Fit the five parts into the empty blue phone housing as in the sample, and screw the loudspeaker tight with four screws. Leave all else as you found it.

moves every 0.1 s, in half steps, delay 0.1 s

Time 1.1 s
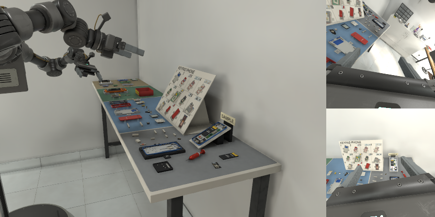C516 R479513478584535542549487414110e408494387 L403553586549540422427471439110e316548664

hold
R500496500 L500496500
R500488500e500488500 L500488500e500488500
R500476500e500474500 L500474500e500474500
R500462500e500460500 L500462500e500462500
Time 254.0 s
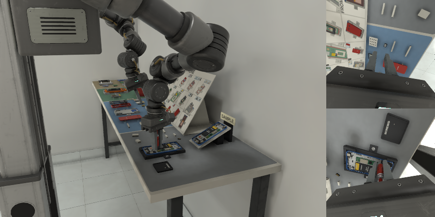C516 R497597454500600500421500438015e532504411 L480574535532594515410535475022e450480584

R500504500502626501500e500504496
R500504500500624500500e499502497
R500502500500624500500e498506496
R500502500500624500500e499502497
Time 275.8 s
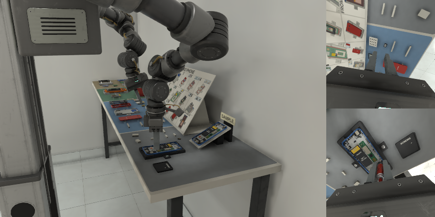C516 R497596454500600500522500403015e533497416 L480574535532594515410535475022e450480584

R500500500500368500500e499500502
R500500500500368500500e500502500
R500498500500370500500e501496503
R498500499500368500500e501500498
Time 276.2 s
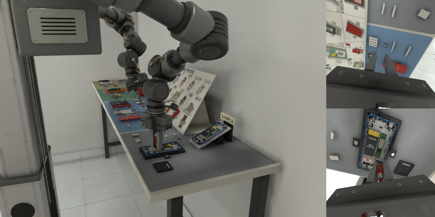C516 R497596454500600500590500456015e533497416 L480574535532594515410535475022e450480584

R500500500500368500500e500498500
R501500498500368500500e501500498
R501498498500370500500e501500498
R498500499500370500500e499500502
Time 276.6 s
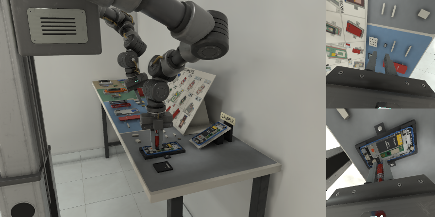C516 R497596454500600500591500542015e533497416 L480574535532594515410535475022e450480584

R498500499500368500500e498504499
R500500500500368500500e501496503
R501500498500368500500e500498500
R500500500500368500500
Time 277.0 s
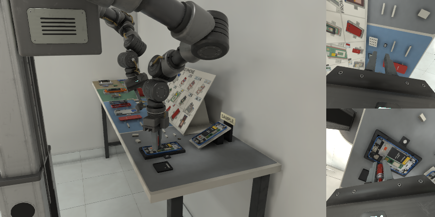C516 R497596454500600500524500597015e534496416 L480574535532594515410535475022e450480584

R498500499500376500500
R500498500498418499500
hold
R500502500
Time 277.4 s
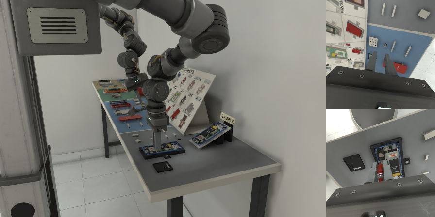C516 R496596454500600500466500594015e533492419 L480574536532594515410535474022e450480584

R501506498500510500500
R501506498502550501500
R500502500502594501500
R500502500500622500500
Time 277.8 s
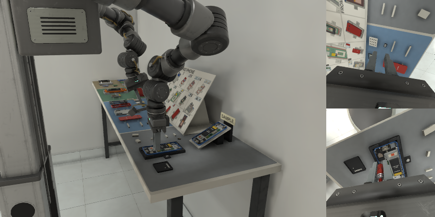C516 R497597454500600500496500600015e533495417 L480574535532594515410535475022e450480584

R500502500500630500500
R500502500500632500500
R498502499501632498500
R498502499501630498500e493532481
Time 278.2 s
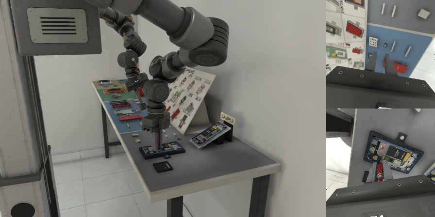C516 R497597454500600500575500566015e532503412 L480574535532594515410535475022e450480584

R498502499502632501500e498514492
R500502500502632501500e500506496
R500502500500630500500e500500500
R500502500500630500500e499500502
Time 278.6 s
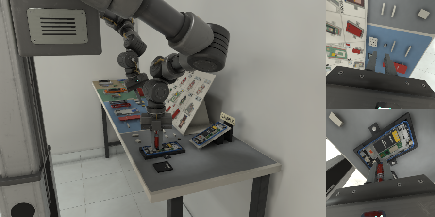C516 R496597454500600500599500483015e532505411 L480574535532594515410535475022e450480584

R500502500500632500500e499500502
R500502500500632500500e501498503
R500502500500632500500e498502499
R501502498500630500500e499498502
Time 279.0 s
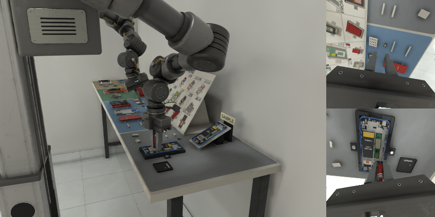C516 R496597454500600500549500413015e532504411 L480574535532594515410535475022e450480584

R501502498500630500500e500500500
R501502498500630500500e502498501
R501502498500632500500e501498503
R501504498500632500500e498502499
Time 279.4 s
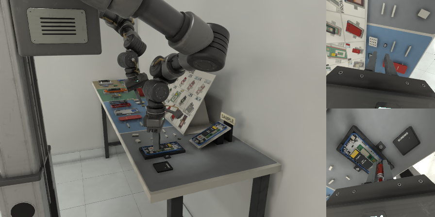C516 R497597454500600500462500407015e532504411 L480574535532594515410535475022e450480584

R501504498500630500500e499500502
R500502500500632500500e498508496
R500502500500632500500e500502500
R500504500500632500500e498506496
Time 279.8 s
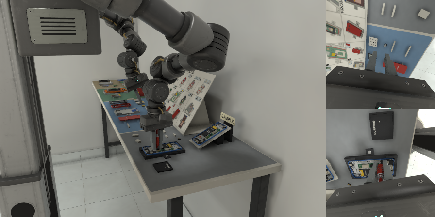C516 R497597454500600500404500471015e532505411 L480574535532594515410535475022e450480584

R501504498500630500500e500500500
R501502498500630500500
R501502498500624500500e496520488
R500504500500582500500
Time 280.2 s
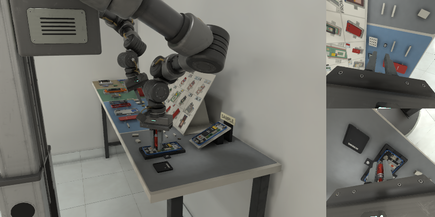C516 R497597454500600500416500555015e532507410 L480574536532594515410535475022e450480584

hold
hold
R500502500500500500500
hold
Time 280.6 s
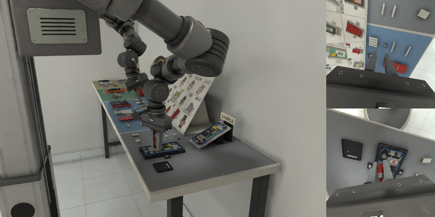C516 R497597454500600500426500568015e531507409 L480574535532594515410535475022e450480584

hold
R500498500
R500496500501490498500e508478510
R500496500500450500500e511460521
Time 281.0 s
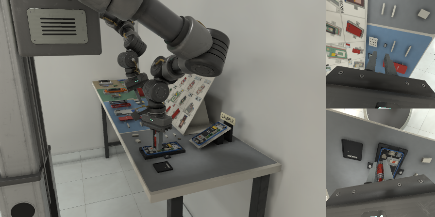C516 R497597454500600500425500566015e532506410 L480574535532594515410535475022e450480584

R500496500500404500500
R500498500500376500500
R500498500500368500500
R501500498500368500500
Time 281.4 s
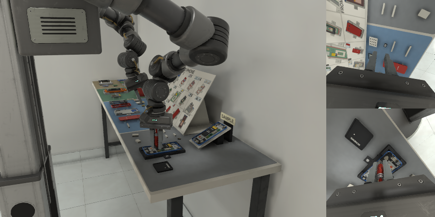C516 R497596454500600500400500498015e533499414 L480574536532594515410535474022e450480584

R501500498500370500500e502478515
R498500499498368499500e500496504
R499498502498370499500e499502502
R500500500500370500500e500500500
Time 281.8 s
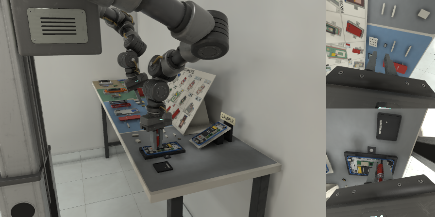C516 R497596454500600500438500422015e533497416 L480574535532594515410535474022e450480584

R502500501500368500500e500500500
R500500500500368500500e499498502
R500500500500370500500e500500500
R500500500500368500500e501496503
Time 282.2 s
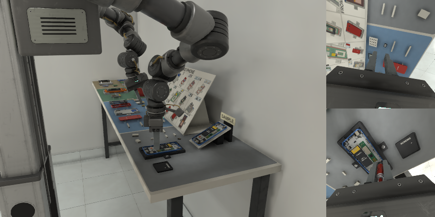C516 R497596454500600500522500402015e533496416 L480574535532594515410535474022e450480584

R500500500500368500500e501502498
R498498499500368500500e499510494
R498500499500368500500
R500500500500370500500e498502499
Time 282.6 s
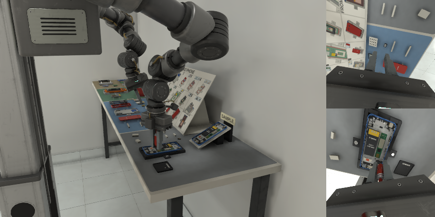C516 R496596454500600500590500456015e533497416 L480574535532594515410535475022e450480584

R500500500500368500500e500498500
R499500497500370500500e499504497
R501498498500368500500e500500500
R500498500500368500500e501496503
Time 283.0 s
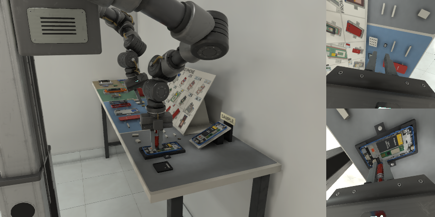C516 R497596454500600500591500542015e533497416 L480574535532594515410535474022e450480584

R500500500500368500500e500502500
R500500500500368500500e502496501
R499500497500370500500e499504497
R500500500500370500500
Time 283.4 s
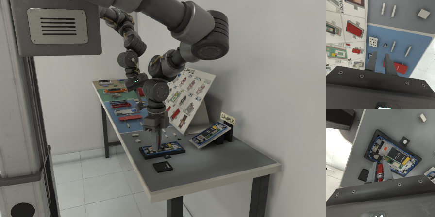C516 R497596454500600500524500597015e533496416 L480574535532594515410535475022e450480584

R498500499500376500500
R500498500500418500500
R500500500500466500500
R500504500
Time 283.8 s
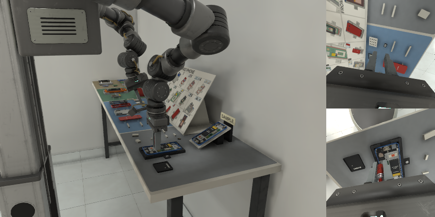C516 R496596454500600500466500594015e533493418 L480574536532594515410535474022e450480584

R500506500500510500500
R498504499500550500500
R500502500500594500500
R500502500500622500500
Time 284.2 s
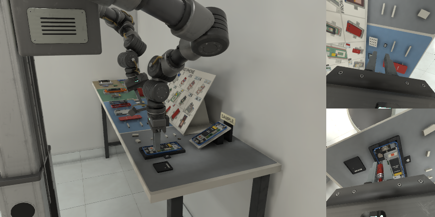C516 R496597454500600500495500600015e533496417 L480574535532594515410535475022e450480584

R500502500500632500500
R501502498500634500500e497532477
R501502498502632501500
R501502498500632500500
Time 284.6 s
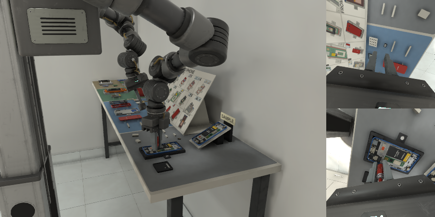C516 R497597454500600500575500567015e533502412 L480574535532594515410535474022e450480584

R500502500500626500500e496512495
R500502500500584500500
R500502500501536498500
hold
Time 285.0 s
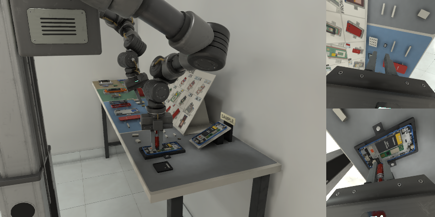C516 R497597454500600500599500514015e532504411 L480574535532594515410535475022e450480584

hold
hold
R500502500500548500500e498502499
R500502500500598500500e499504497
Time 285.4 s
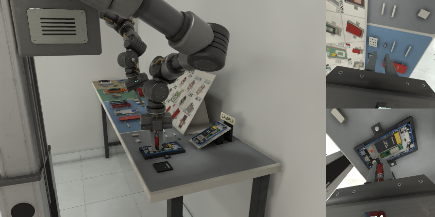C516 R497597454500600500600500504015e532504411 L480574535532594515410535475022e450480584

R501502498500628500500e499504497
R501502498502632501500e499504497
R501502498502632501500e500498500
R501502498500632500500e498502499
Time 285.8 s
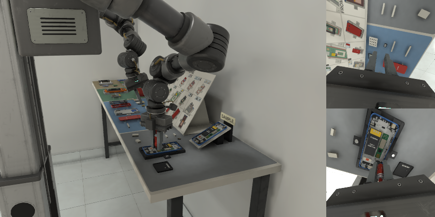C516 R497597454500600500567500426015e532505411 L480574535532594515410535475022e450480584

R501502498500632500500e499500502
R501502498500624500500e498506499
R501502498500584500500
hold
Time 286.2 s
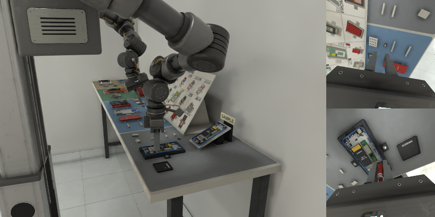C516 R497597454500600500496500400015e532505411 L480574535532594515410535475022e450480584

R500502500500508500500
hold
hold
R500502500500548500500e502492504
R501502498500598500500e502490504
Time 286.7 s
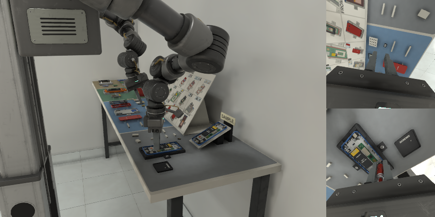C516 R497597454500600500490500401015e532505411 L480574535532594515410535475022e450480584

R499502497502628501500e500498500
R499502497500632500500e502498501
R499502497500632500500e500502500
R501502498500632500500e499500502
